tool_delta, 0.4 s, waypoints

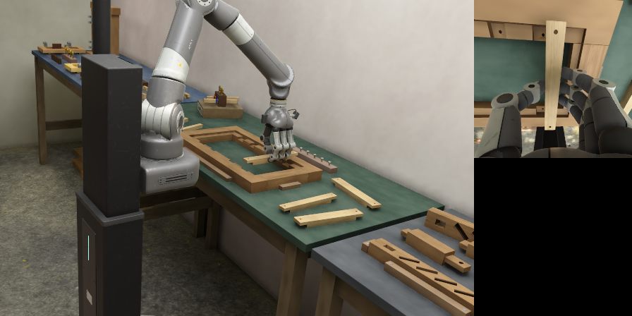R 187 601 1725, 3 100 -4, 56 -5 -83, 22, tips 0 -25 175, 30 21 178, 0 20 178, -30 20 178. Base. Camera 1584, 3 34 94, 100 -9 0

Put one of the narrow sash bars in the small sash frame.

R499424502501500501485t500519493i500490497m500489496r500490496 B500500500
